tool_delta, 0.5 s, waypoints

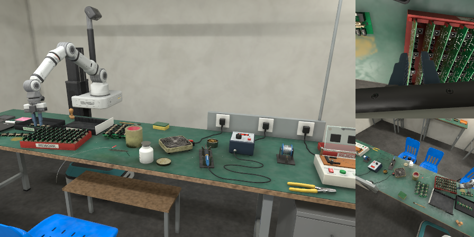R -825 481 1431, 7 99 -12, 99 -6 11, 20. Base. Camera 569, 0 30 95, 100 0 0

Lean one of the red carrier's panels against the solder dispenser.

R510505497509513524500
